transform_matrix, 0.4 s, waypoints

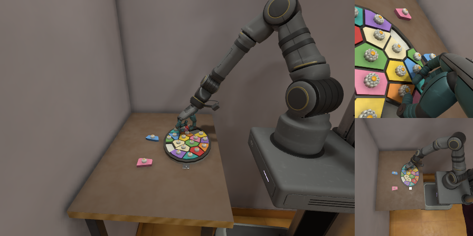R 417 -145 879, -1 0 -100, 92 38 -1, 12, tips 15 21 91, 15 55 92, 6 37 58. Base. Camera 383 513 1289, 9 -88 -47, -99 -10 -1
matrix: -0.383 0.924 -0.013 0.417 0.924 0.383 0.003 -0.145 0.008 -0.011 -1.000 0.879; gripper: 0.012; thumb: 0.015 0.021 0.091; index: 0.015 0.055 0.092; middle: 0.006 0.037 0.058
base: 0.000 0.000 0.000

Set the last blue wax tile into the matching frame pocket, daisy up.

matrix: -0.392 0.920 -0.005 0.476 0.920 0.392 0.002 -0.133 0.004 -0.004 -1.000 0.901; gripper: 0.017; thumb: 0.014 0.019 0.091; index: 0.014 0.060 0.091; middle: 0.006 0.037 0.062
